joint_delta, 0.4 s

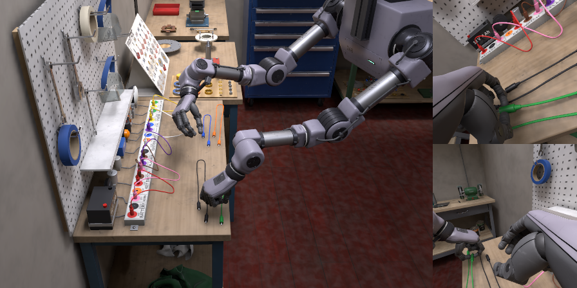R joints 50 -3 58 53 -76 -12, 692 -40 178, -18 68 -71, 87 44 20, 22, tips 15 28 124, 22 65 125, 5 66 125, -11 40 66, -27 38 59. L joints 42 -8 51 -2 -57 -8, 704 168 23, -1 1 -100, -98 21 1, 0, tips 15 -34 108, 22 -55 109, 5 -44 64, -12 -41 57, -27 -39 53. Torso joints 523. Base. Camera 1112 1181 1000, -31 -77 -56, -93 37 0

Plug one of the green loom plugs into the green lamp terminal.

R500500500500500500501t500500500i500500500m500501500r500500500l501500499 L503497504503488516499t501495498i500505497m500500499r500500500l500500499 B500500500
